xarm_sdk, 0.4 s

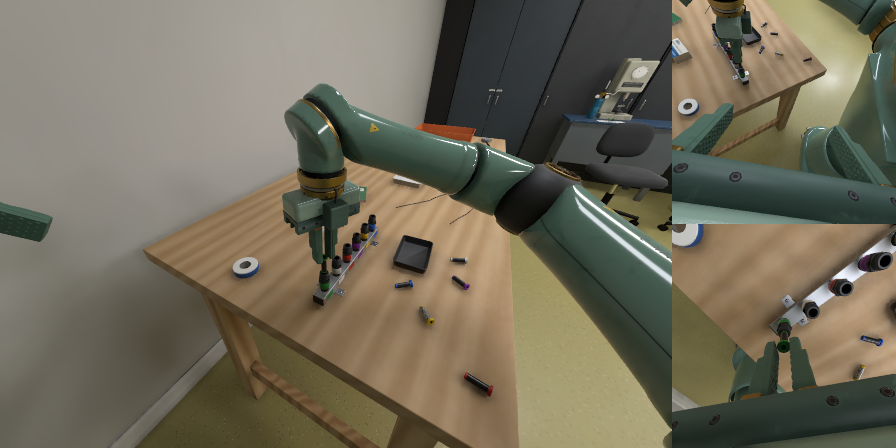R 562 -110 913, 0 1 -100, 28 -96 -1, 14. L 406 143 1082, 5 -77 -64, -100 -1 -6, 110. Camera 252 -28 1184, 79 -27 -55, -32 -95 0
right.set_servo_cartesian([562.1, -110.1, 912.9, -179.4, -0.4, 16.4])
right.set_gripper_position(110)
left.set_servo_cartesian([406.2, 142.7, 1082.4, -174.8, -50.1, -93.3])
left.set_gripper_position(850)

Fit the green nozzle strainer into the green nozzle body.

right.set_servo_cartesian([562.2, -110.1, 909.4, -179.2, -1.0, 16.4])
right.set_gripper_position(92)
left.set_servo_cartesian([406.1, 142.6, 1082.5, -174.7, -50.1, -93.3])
